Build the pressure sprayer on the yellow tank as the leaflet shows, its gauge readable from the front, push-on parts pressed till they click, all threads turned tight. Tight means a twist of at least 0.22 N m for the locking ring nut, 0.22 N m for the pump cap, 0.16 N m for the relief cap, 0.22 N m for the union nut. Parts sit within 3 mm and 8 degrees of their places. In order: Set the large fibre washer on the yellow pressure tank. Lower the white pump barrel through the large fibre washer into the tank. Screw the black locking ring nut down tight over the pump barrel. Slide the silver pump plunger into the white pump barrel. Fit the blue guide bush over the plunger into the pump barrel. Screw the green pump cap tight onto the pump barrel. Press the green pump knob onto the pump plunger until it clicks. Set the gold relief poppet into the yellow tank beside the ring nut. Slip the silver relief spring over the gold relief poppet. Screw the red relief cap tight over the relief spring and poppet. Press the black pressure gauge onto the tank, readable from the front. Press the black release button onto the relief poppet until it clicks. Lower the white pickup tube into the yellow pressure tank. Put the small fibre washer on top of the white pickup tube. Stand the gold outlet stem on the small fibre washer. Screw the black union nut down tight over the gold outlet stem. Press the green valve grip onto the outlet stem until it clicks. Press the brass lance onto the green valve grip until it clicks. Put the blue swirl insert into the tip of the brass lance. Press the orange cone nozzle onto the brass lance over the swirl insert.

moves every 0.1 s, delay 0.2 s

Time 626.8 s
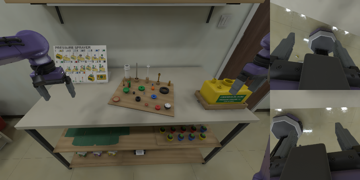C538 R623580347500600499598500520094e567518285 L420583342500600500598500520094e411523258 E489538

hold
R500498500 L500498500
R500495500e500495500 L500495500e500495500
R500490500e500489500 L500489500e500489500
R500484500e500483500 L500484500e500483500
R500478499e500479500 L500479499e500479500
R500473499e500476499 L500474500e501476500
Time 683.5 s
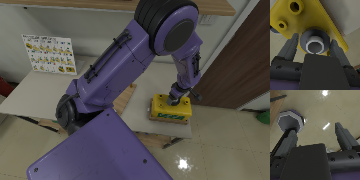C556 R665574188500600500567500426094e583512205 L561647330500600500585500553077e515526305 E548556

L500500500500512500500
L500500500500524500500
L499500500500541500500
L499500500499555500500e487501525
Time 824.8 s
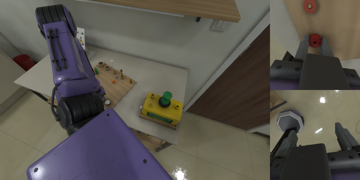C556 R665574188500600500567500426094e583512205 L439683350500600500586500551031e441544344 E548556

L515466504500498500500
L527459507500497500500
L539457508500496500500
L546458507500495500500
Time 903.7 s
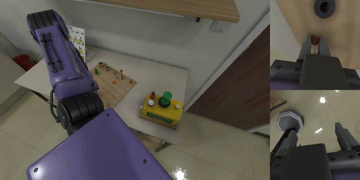C556 R665574188500600500567500426094e583512205 L426683362500600499590500543021e433547342 E548556

L514471498500505500500
L527463496500508500500
L539459494500511500500
L548459492500513500500e533460486
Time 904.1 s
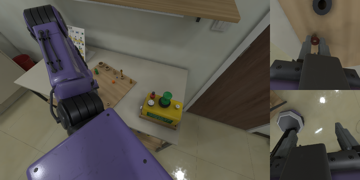C556 R665574188500600499567500426094e583512204 L428678362500600500591500541021e435542341 E548556

L553460492499515500500
L555462492499515500500
L556464491499516500500
L557465490500517500500
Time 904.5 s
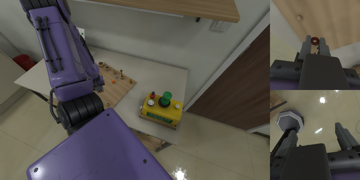C556 R665575188500600499567500426094e583512205 L443664360500600500596500527021e446528336 E548556

L557466490500519499500
L558467490500520499500
L558468490499521499500
L558468490499522499500
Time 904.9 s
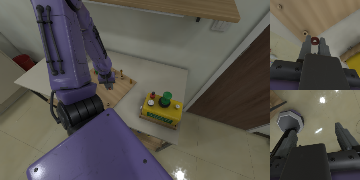C556 R665574188500600499567500426094e583512205 L463651356499600500600501507021e460517328 E548556

L559469490499523499500
L559470489500523499500
L559472488500523500500
L559474487500523499500e508493484
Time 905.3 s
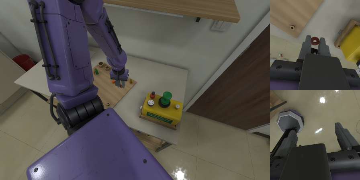C556 R665574188500600499567500426094e583512205 L484640353499600499598500480021e469510318 E548556

L560475485499523499500e507496489
L560477483499523499500e508498492
L561478481500523499500e512499493
L562481478500523499500
